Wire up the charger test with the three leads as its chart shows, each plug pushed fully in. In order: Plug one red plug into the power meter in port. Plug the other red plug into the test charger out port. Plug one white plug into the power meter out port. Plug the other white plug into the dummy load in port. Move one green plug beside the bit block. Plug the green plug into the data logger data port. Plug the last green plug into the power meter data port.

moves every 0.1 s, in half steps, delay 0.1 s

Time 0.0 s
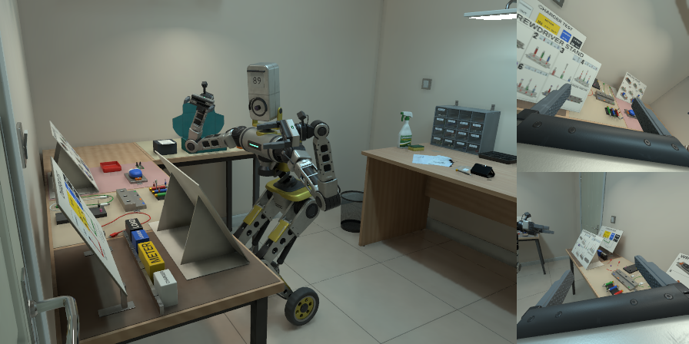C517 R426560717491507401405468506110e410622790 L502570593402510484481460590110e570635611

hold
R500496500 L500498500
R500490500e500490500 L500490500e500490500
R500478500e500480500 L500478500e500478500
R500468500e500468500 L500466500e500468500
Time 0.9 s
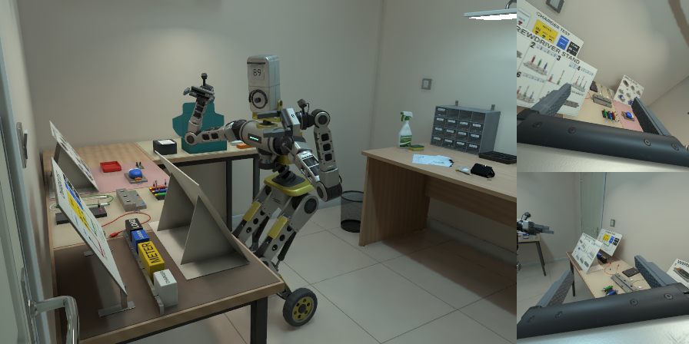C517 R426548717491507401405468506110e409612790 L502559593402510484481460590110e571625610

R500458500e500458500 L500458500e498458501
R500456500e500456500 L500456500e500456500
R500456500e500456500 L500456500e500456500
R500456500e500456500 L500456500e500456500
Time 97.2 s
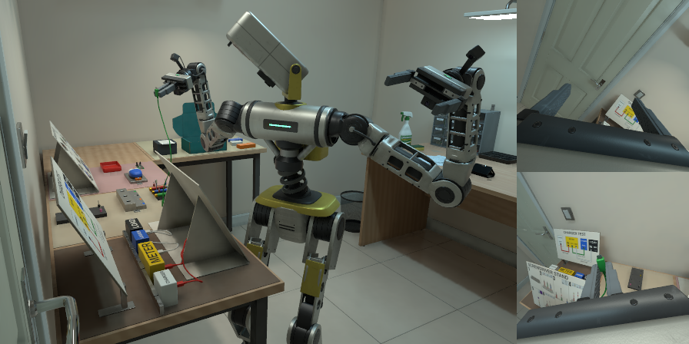C517 R409539603449539423415493553012e452587650 L577519448420510440442460571110e629584495

R480580441520486475500e498500500
R476574434520486477500e492486505
R477568430522488477500e485468511
R483564429522490477500
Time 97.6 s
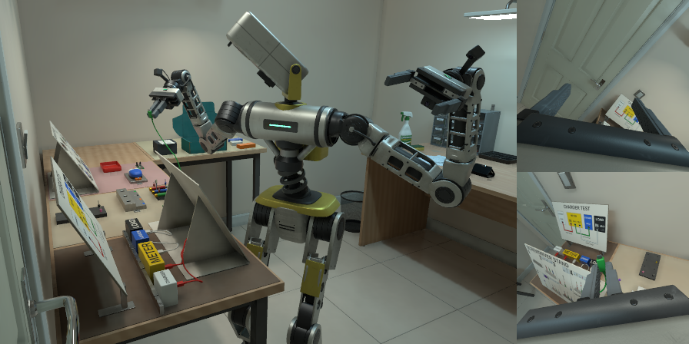C517 R405556589467558426409502542012e451587650 L576519448420510440442460571110e629584495

R487560429524490476500
R491556431526490476500
R495554431526490476500
R500554434528492478500
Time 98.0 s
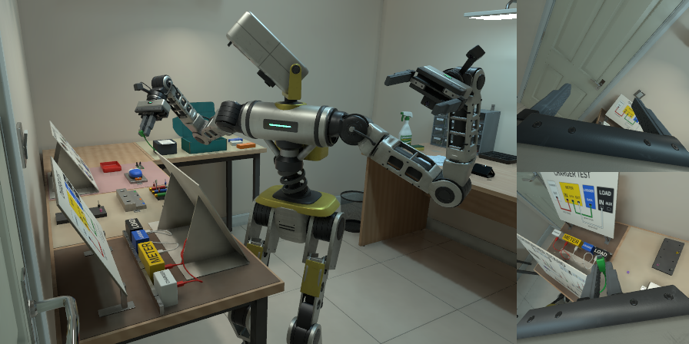C517 R403569574485575436407512536012e443577651 L576519448420510440442460571110e629584495

R502554434527494480500e430448467
R506556436529496480500e429452459
R510558439531500482500e431452453
R516558443531506486500e436456446
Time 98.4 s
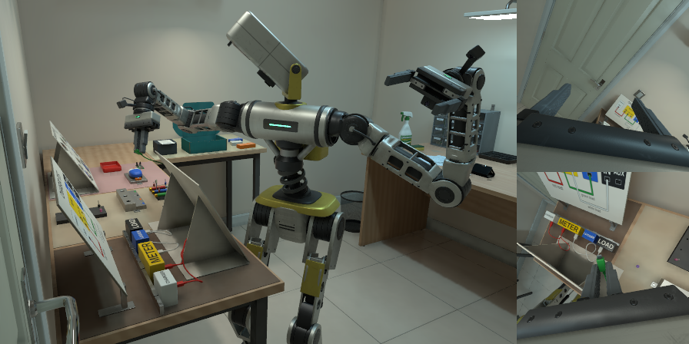C517 R403582560501589454408520534012e428565644 L576519448420510440442460571110e629584495

R520558445531512488500
R523558449531516488500
R525556452531516490500
R527558454529518490500
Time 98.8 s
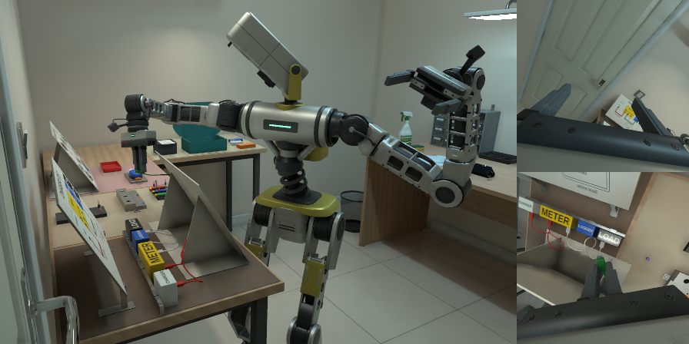C517 R408595548509597476413519546012e415556631 L577519448420510440442460571110e629584495

R529558454527522490500
R533558454525526492500
R535560456522528493500
R537562458520530495500e479492418
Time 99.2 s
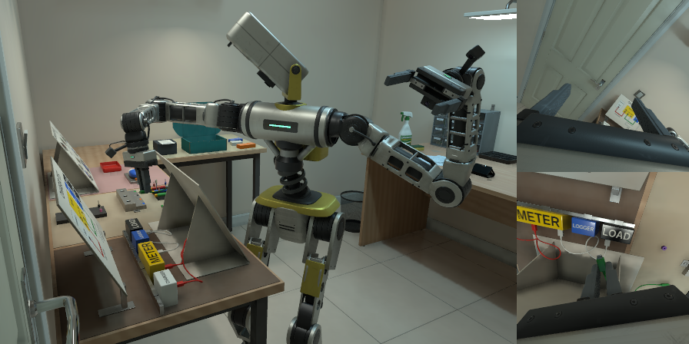C517 R413606539513599493422515561012e405552612 L576519448420510440442460571110e629584495

R539560461520530499500e483494419
R539558463518532499500e489500421
R536560466516530497500
R528566474510524497500
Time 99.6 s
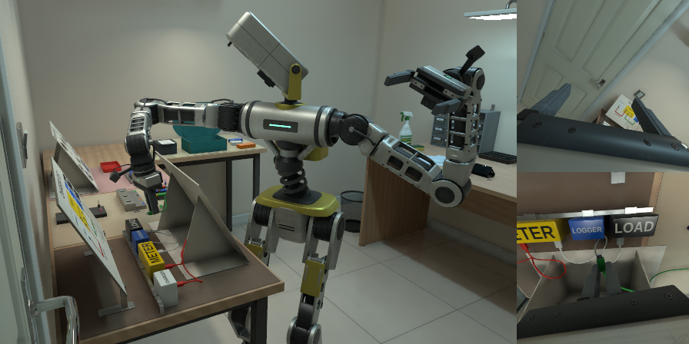C517 R423621529516598507440504580012e402551594 L577519448420510440442460571110e629584495

R517570483506516498500
R507564492
R502552496500502500500
R496532498
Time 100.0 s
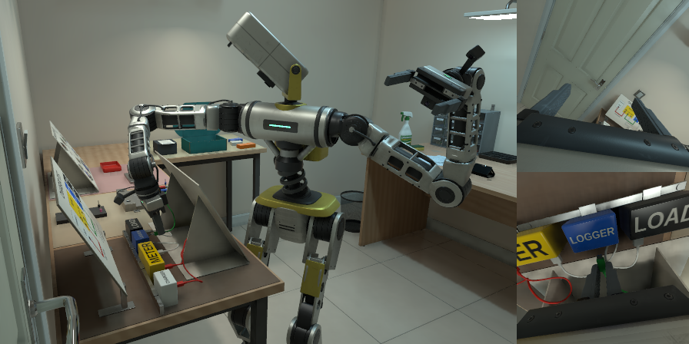C517 R427635525519598511451499587012e402555584 L576519448420510440442460571110e629584495

R492514497
hold
R498500498
hold
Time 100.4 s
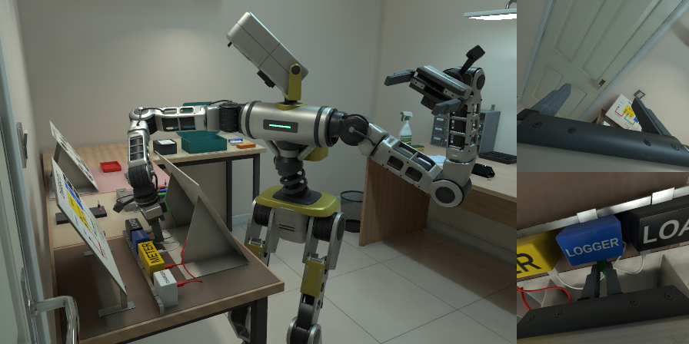C517 R426640524519598511451499587012e402557583 L576519448420510440442460571110e629584495

hold
hold
hold
hold
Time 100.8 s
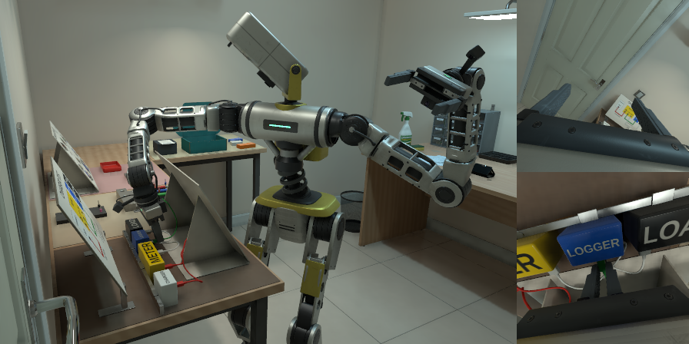C517 R426640524519598511451499587012e402557582 L576519448420510440442460571110e629584495

hold
hold
hold
hold
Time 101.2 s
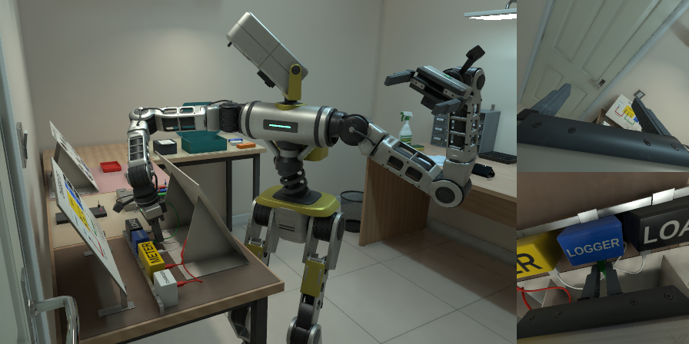C517 R426640524519598511451499587012e402557583 L576519448420510440442460571110e629584495

hold
hold
hold
hold
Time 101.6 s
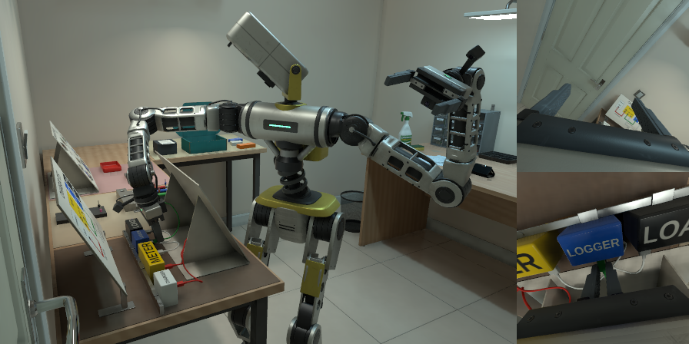C517 R426640524519598511451499587012e402557583 L576519448420510440442460571110e629584495

hold
hold
hold
hold
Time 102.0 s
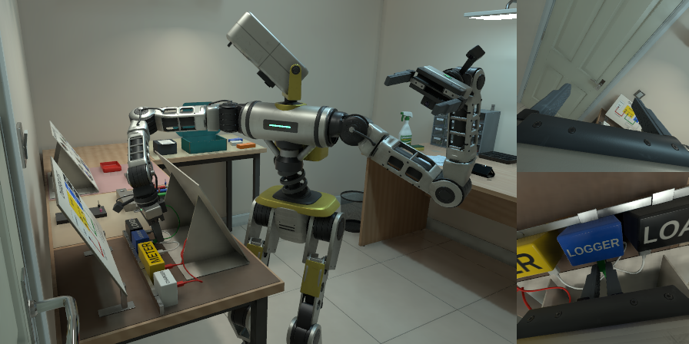C517 R426640524519598511451499587012e402557583 L576519448420510440442460571110e629584495

hold
hold
R492498497
R484498493500498500500
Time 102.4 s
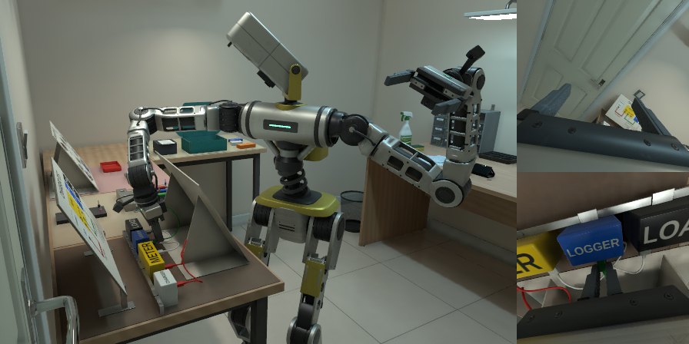C517 R426640524519598511451499587012e402557583 L576519448420510440442460571110e629584495

R483498491
R485500491
R483500491
R481500489
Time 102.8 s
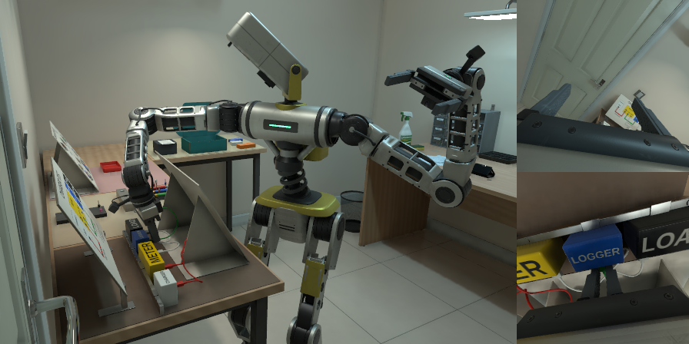C517 R423639523519597512450499587012e402557582 L577519448420510440442460571110e629584495

R481500491
R485502491
R496500498
R504500502
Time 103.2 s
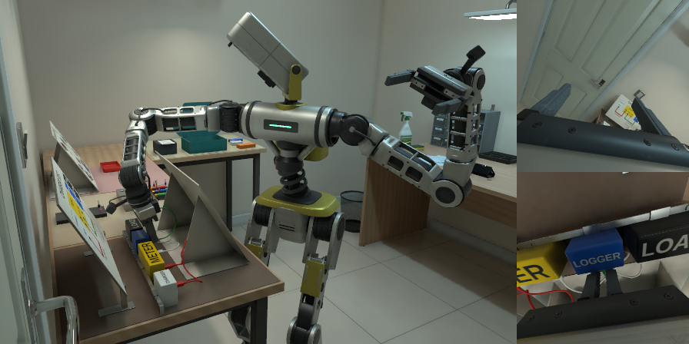C517 R422639522520597512450499587012e402557581 L577519448420510440442460571110e629584495

R506500502
hold
hold
R504500502502500500515
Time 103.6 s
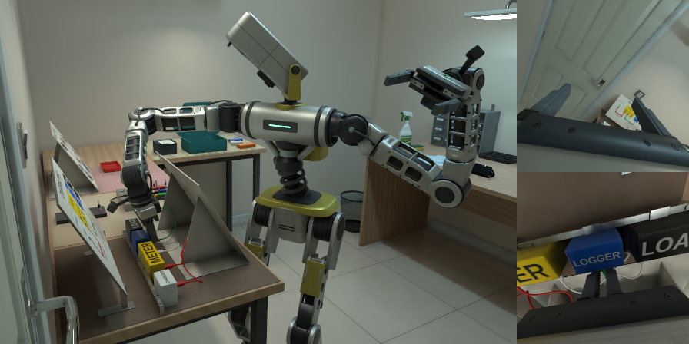C517 R422639522518598511450499587012e402557582 L576519448420510440442460571110e629584495

hold
hold
hold
R500494502
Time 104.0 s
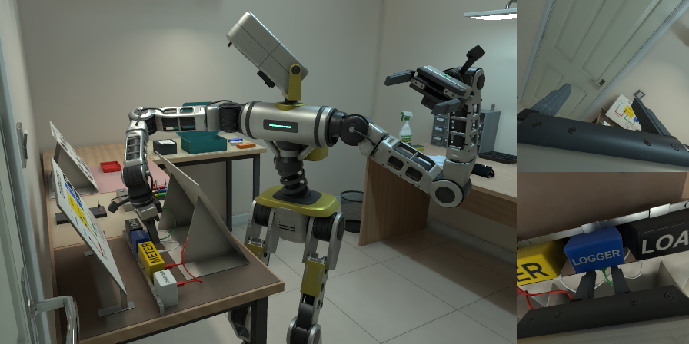C517 R423639523518598512450499587027e402557581 L577519448420510440442460571110e629584495

R500470504
R495444508498502500500
R489424517498508500500
R482422529498516500500
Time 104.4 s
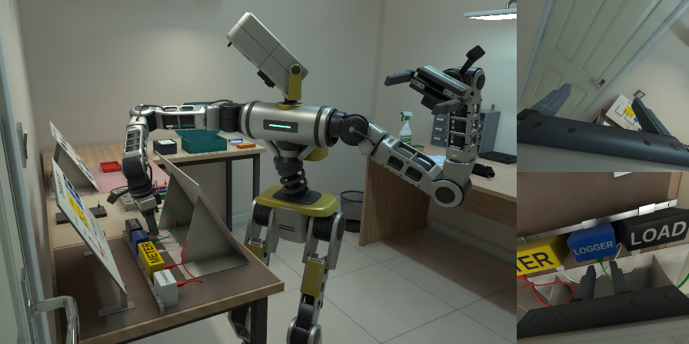C517 R422631524518598511452499588027e402555585 L577519448420510440442460571110e629584495

R475448538498526500500
R471480548500534498500
R469496550502536498500
R469498550502536500503
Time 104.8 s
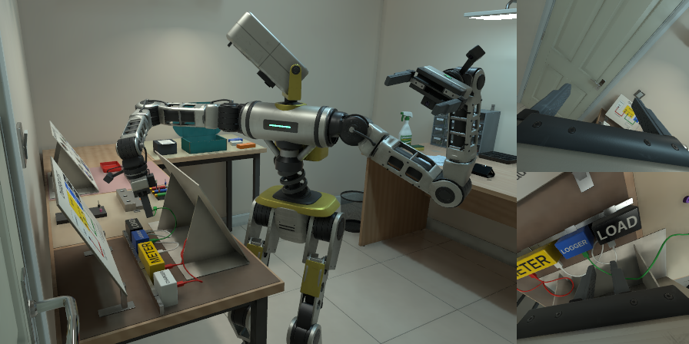C517 R416622533520598506471500596027e402552598 L576519448420510440442460571110e629584495

R469498550500538500500
R468498552500538500500
R466500552500536500500
R467500550500536500500
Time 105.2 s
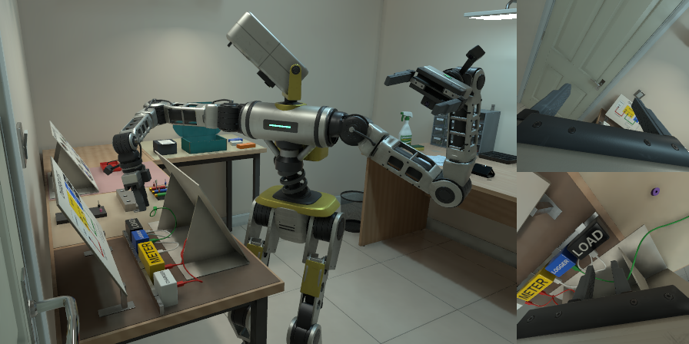C517 R409621544521598500499500600030e406553613 L576519448420510440442460571110e629584495

R468500552500536500500
R470500554502536500500
R470502556502536500500
R470506558500538500500
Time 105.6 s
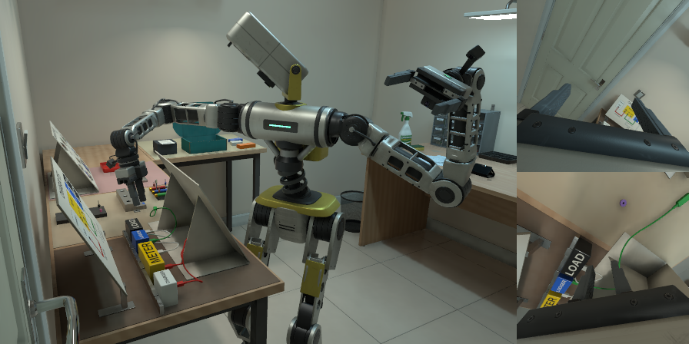C517 R402621555520598495526500596030e411554625 L577519448420510440442460571110e629584495

R472508560500538500500e537510551
R474508560500536500500e537514545
R474506560500536500500
R474508560500536500500
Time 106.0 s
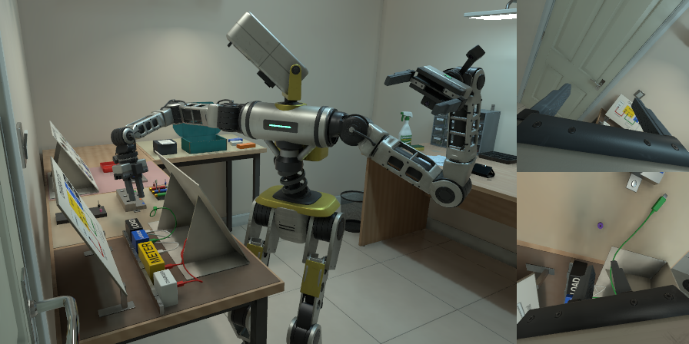C517 R396623568518598489552500585030e419556636 L576519448420510440442460571110e629584495

R478510561502536500500
R482508559502536500500
R492510556500536500500
R506512553500538500500e548506537
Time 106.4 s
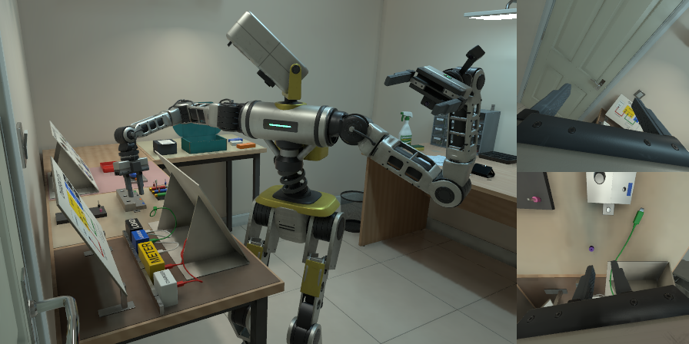C517 R392624581514598485574500568030e427557644 L576519448420510440442460571110e629584495

R525516550500538500500e557510540
R535518546500536500500
R543518545500536500500
R545518541500534500500
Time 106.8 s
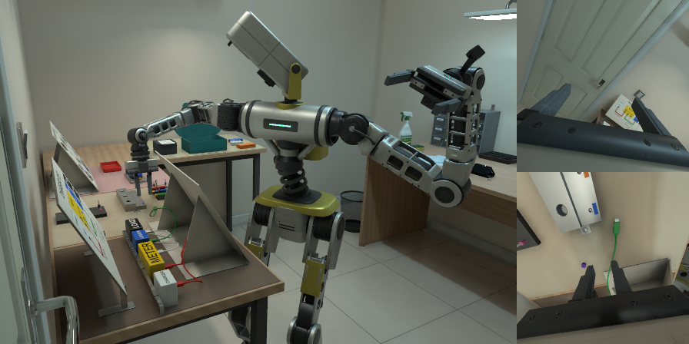C517 R397628592509598481590500544030e439558653 L576519448420510440442460571110e629583495

R540516533500528500500e555500524
R528512524500520500500e543504517
R517506515500512500500
R509504511502506500500
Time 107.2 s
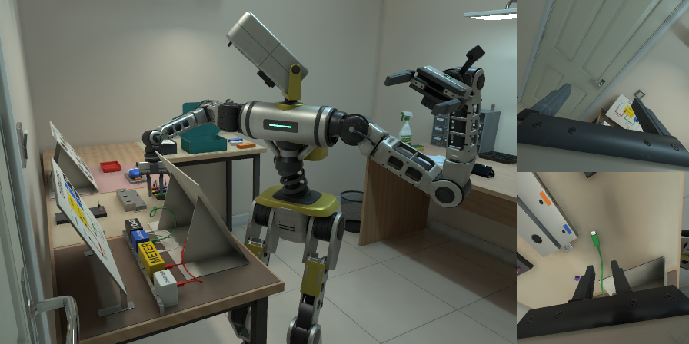C517 R405631599505598479596500526030e451558658 L577519448420510440442460571110e629584495

hold
R500500500500502498500
hold
R500500500
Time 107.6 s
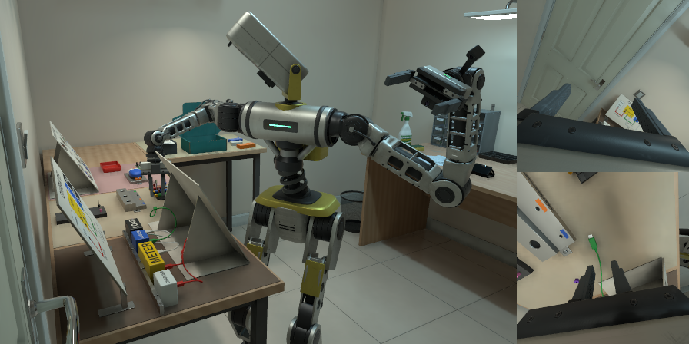C517 R405631600505598480597500524030e452558659 L576519448420510440442460571110e629584495

hold
hold
R489520509500494502497
R479538517500492502496
R479546515500492500500
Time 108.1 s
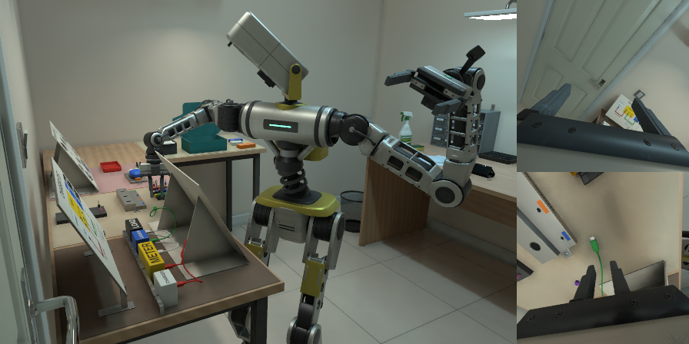C517 R404634601505598480596500527026e452558659 L577519448420510440442460571110e629584495

R487546509500494500500e484514493
R494540506e492518495
R498534502
R500524500
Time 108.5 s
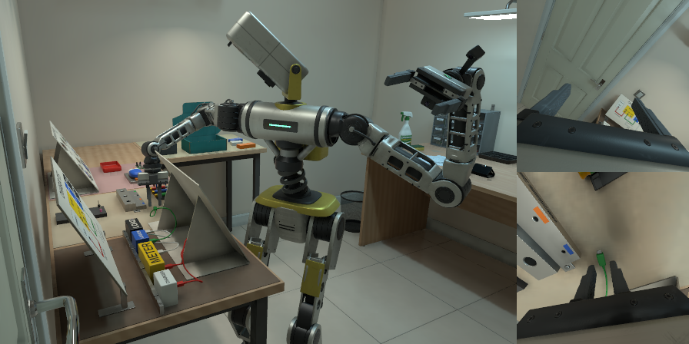C517 R401644603506598480596500530026e448561657 L577519448420510440442460571110e629584495

R500514500
R500508500
R500502500
hold
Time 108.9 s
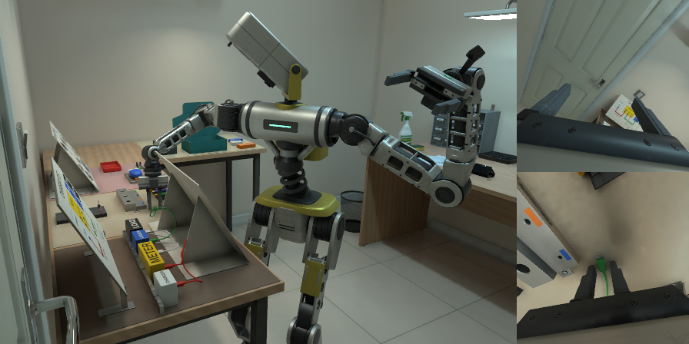C517 R401647603506598480596500530026e447562657 L577519448420510440442460571110e629584495

R500500500500500500474
R500500500
hold
hold
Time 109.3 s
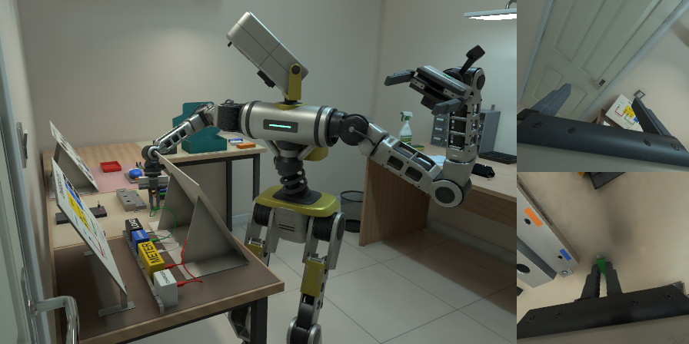C517 R401646603506598480596500530012e447562657 L576519448420510440442460571110e629584495

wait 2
R501470490492496499500
R502440474486492499500e518498507
R495426454480484499500e504504500
R486426437478476499500e481508491
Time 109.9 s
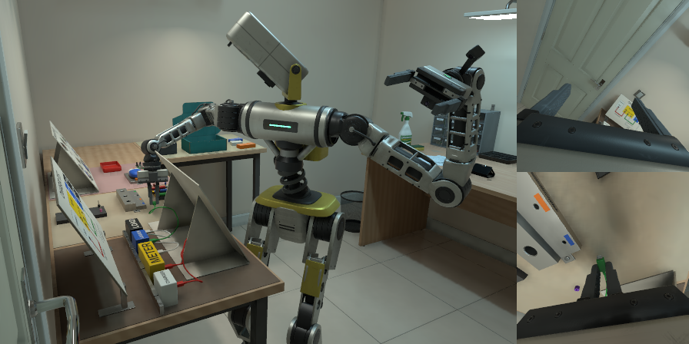C517 R402638599507596474594502534012e449561658 L577519448420510440442460571110e629584495

R479438426478470499500e459508481
R479448422480466499500e448508474
R483456425484466499500e440502468
R491460427488466499500e442502466
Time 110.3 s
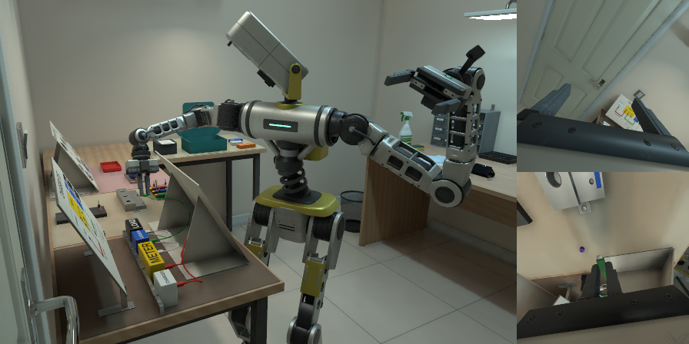C517 R397625583516591462584508554012e442563654 L576519448420510440442460571110e629584495

R503464432492464499500
R510470435494462502500
R518476437496462502500
R522478441500464502500
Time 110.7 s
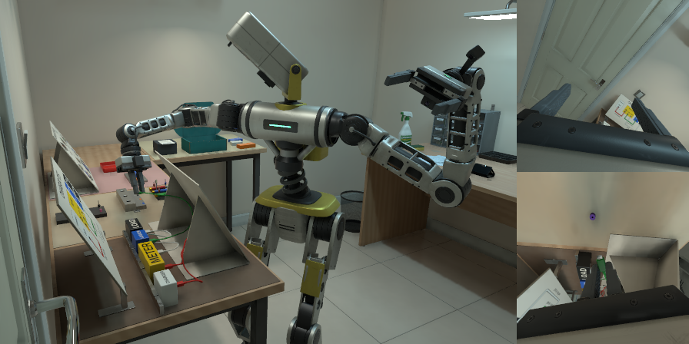C517 R399618568526589463566512574012e430562646 L576519448420510440442460571110e629584495

R524478443500464504500
R526480444500462504500
R526482440500462504500
R528482438500464502500
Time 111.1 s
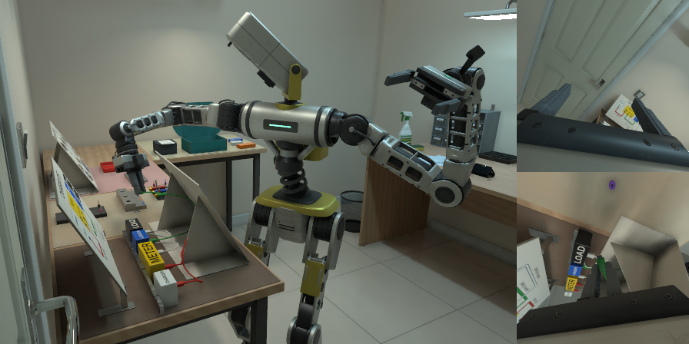C517 R404613556533590471542513590012e420559637 L577519448420510440442460571110e629584495

R532486434502464504500
R535490430502464506500
R539494424504464506500
R543498421504464506500e462472403
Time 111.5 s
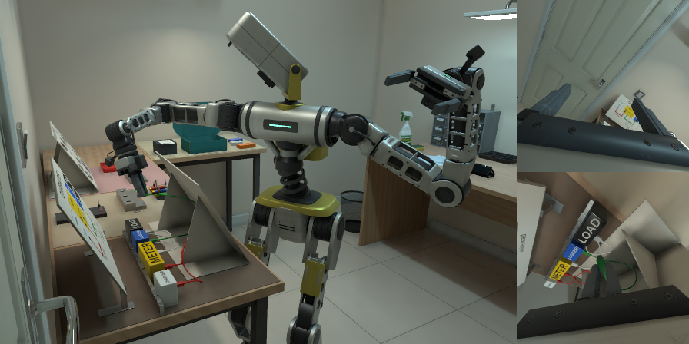C517 R411610541537591483515513598012e410554622 L576519448420510440442460571110e629584495

R548502417503464508500e467468394
R548504415503464508500
R550510415503464510500
R554520415503466510500
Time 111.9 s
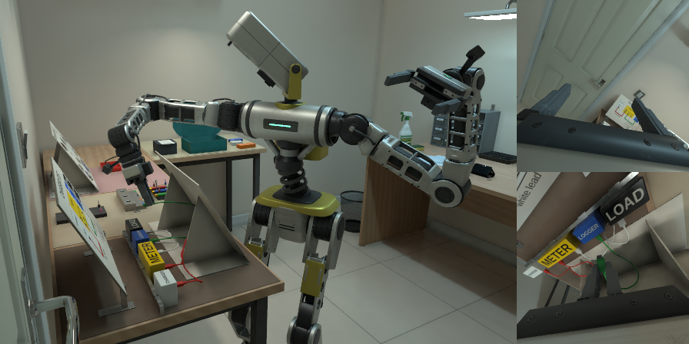C517 R422611523534594496487509599012e402548599 L577519448420510440442460571110e629584495

R556532420503468512500
R557542424503470512500e516496381
R557552432503472512500
R554558439501474510500
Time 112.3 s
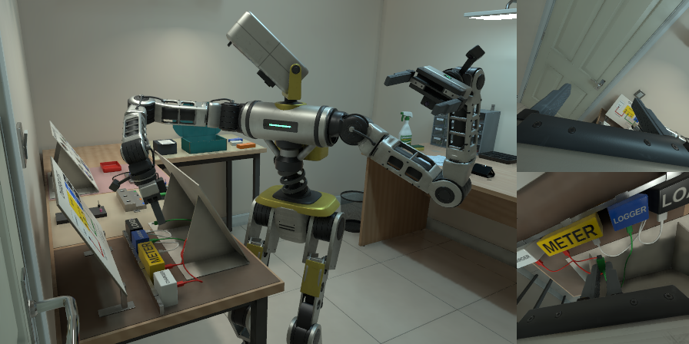C517 R434619506525596507463503593012e404546573 L576519448420511440442460571110e629584495

R541566455499482508500
R526570472500488506500
R511566487
R502554496
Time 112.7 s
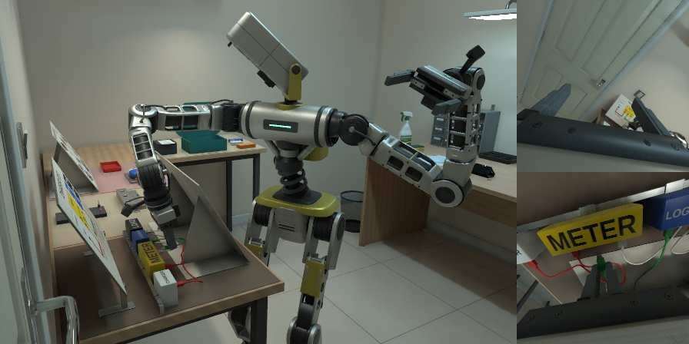C517 R442633497519598511451500587012e409551555 L577519448420510440442460571110e629584495

R496534498
R494516498
R496504498
hold
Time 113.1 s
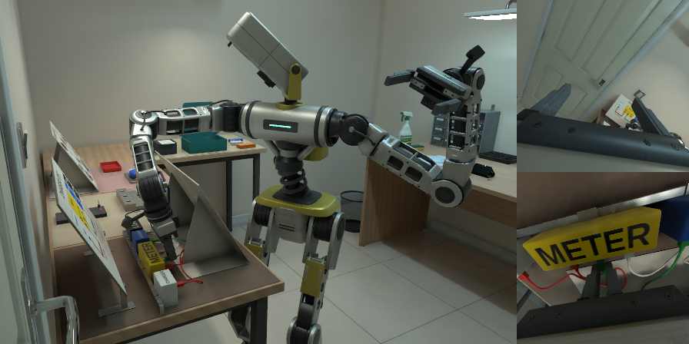C517 R442640496519598510451500587012e411556553 L576519448420510440442460571110e629584495

hold
R500500500
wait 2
R490500495
R482500493
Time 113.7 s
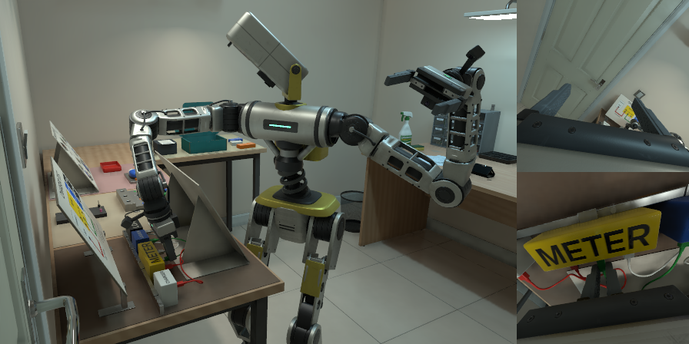C517 R441640496519598510451501587012e411556553 L577519448420510440442460571110e629584495

R483500491
R485500491500498502500
R483500491
R479502489
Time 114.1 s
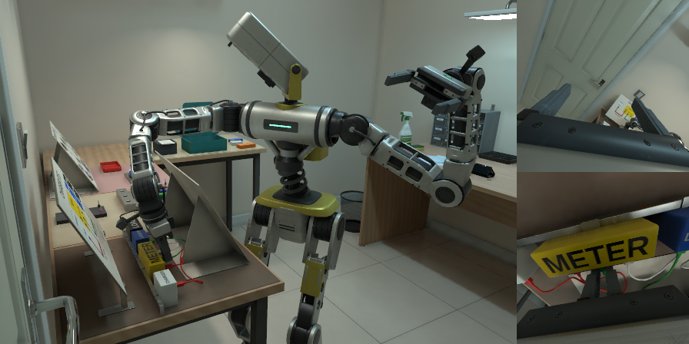C517 R439640495519597511450500587012e411556552 L577519448420510440442460571110e629584495

R479502489
R485502491
R494502498
R502502502
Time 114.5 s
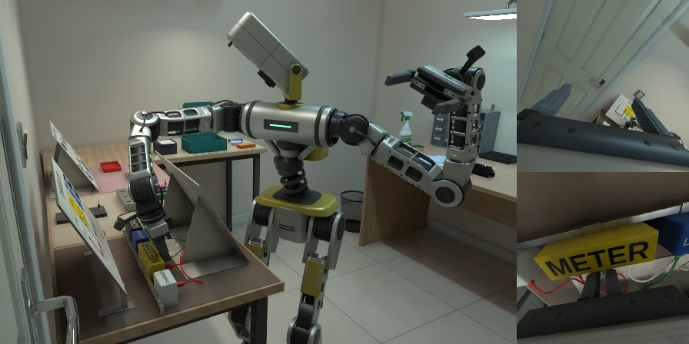C517 R438640494519597511450500587012e411557552 L577519448420510440442460571110e629584495

hold
R502500502
hold
hold
R502500502500500498516
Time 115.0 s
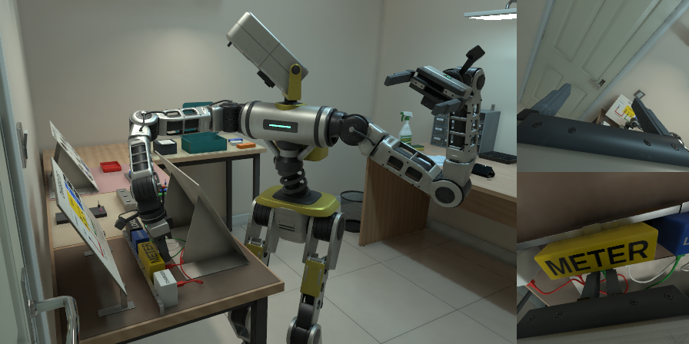C517 R438640494518598510451500587012e411556552 L576519448420510440442460571110e629584495

hold
hold
hold
R502484500
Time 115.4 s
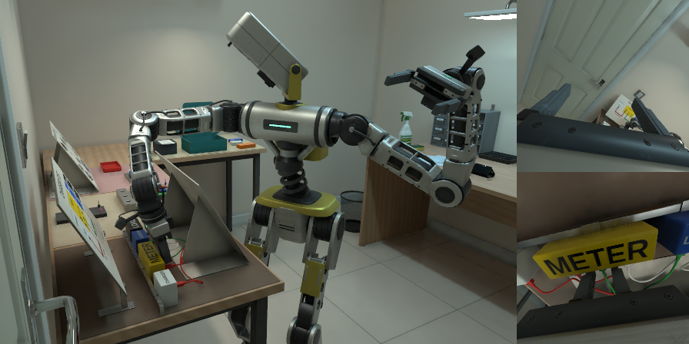C517 R438640495519598510451501587028e411556553 L577519448420510440442460571110e629584495

R506454502
R506422506500500502506e493454514
R503402512500502504500e490444523
R503394516498500506510e490444531
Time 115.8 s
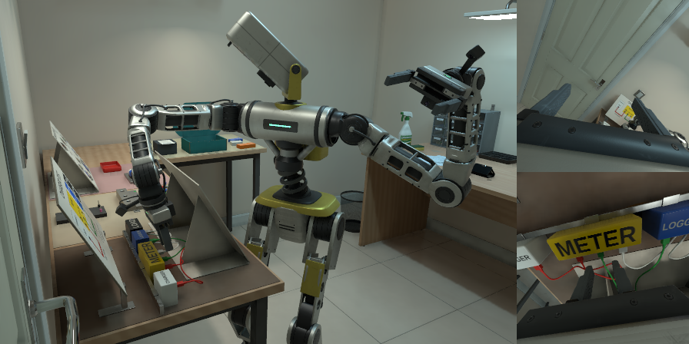C517 R439628496518598510451500587034e410551555 L576519448420510440442460571110e629584495

R499392518498500506500e492446536
R497404518498500506505e496450530
R499424516498500504500
R499448510
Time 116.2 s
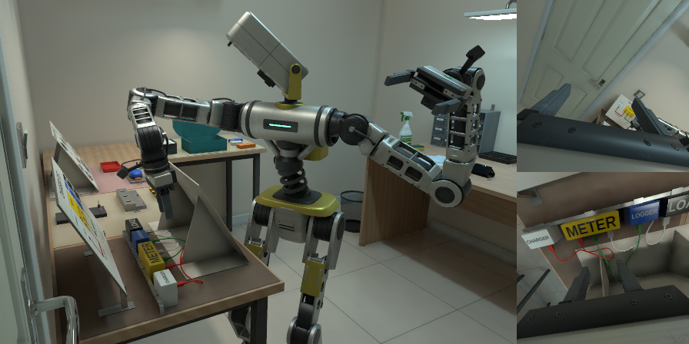C517 R439606500513599507451500587049e408539562 L577519448420510440442460571110e629584495

R500470504500500502500
R498486502
hold
hold
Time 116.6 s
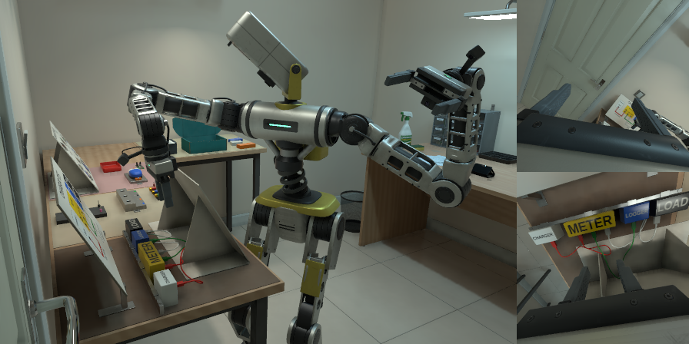C517 R438600501512599507451500587049e408536564 L577519448420510440442460571110e629584495

hold
hold
hold
hold
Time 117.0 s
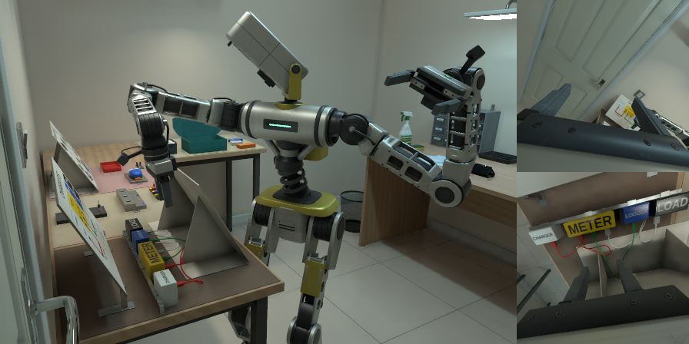C517 R438600501512599507451500587049e408536564 L577519448420510440442460571110e629584495

hold
hold
hold
hold
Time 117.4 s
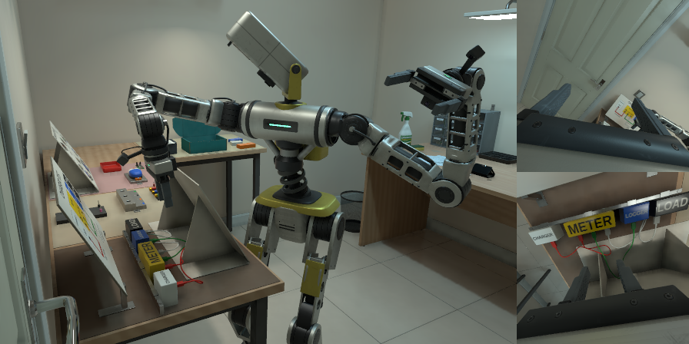C517 R438600501512599507451500587049e408536564 L576519448420510440442460571110e629584495

done
